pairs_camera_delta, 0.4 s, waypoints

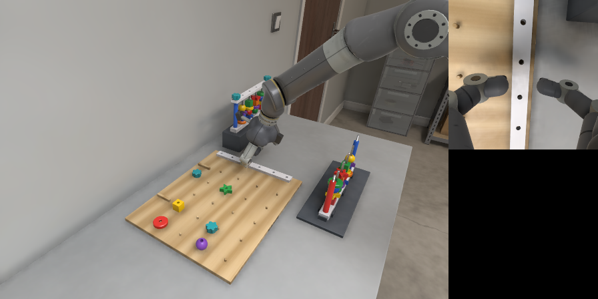R 96 29 1005, -20 68 70, 55 -51 66, 34, tips 0 -30 158, 30 122 159, 0 27 160, -30 125 157. Base. Camera 595, 1 -85 -52

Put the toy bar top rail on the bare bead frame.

position x=+2 y=+22 z=+11 rotation rx=-0.3 ry=-0.4 rz=-0.1 grip=-1 thumb thumb_x=+0 thumb_y=-1 thumb_z=+0 index index_x=+0 index_y=+3 index_z=-3 middle middle_x=+0 middle_y=+0 middle_z=+0 ring ring_x=+0 ring_y=+0 ring_z=+0 | base forward=+0 left=+0 turn_left=+0.0
